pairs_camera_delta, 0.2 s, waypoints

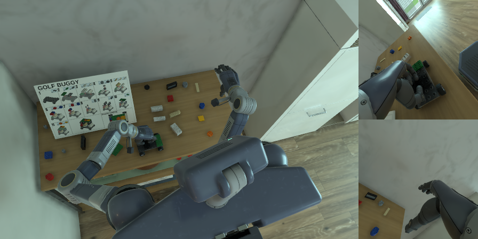R 182 -170 1172, -14 -3 99, -17 -98 -6, 96, tips 15 -12 123, 21 106 124, 4 106 125, -13 107 122, -28 104 102. L -168 119 1316, -8 47 88, -95 23 -21, 8, tips 18 -31 107, 18 -62 108, 7 -44 65, -10 -42 58, -22 -40 53. Base. Camera 1268, 9 -47 -88

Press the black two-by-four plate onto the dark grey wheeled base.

R: position x=+0 y=+0 z=+0 thumb thumb_x=+0 thumb_y=+0 thumb_z=+0 index index_x=+0 index_y=+0 index_z=+0 ring ring_x=+0 ring_y=+0 ring_z=+0 | L: position x=-1 y=+1 z=+2 rotation rx=-0.1 ry=+0.0 rz=+0.1 grip=-8 thumb thumb_x=+0 thumb_y=-4 thumb_z=-2 index index_x=+1 index_y=+4 index_z=-2 middle middle_x=+0 middle_y=+0 middle_z=+0 ring ring_x=+0 ring_y=+0 ring_z=+0 little little_x=+1 little_y=+0 little_z=+1
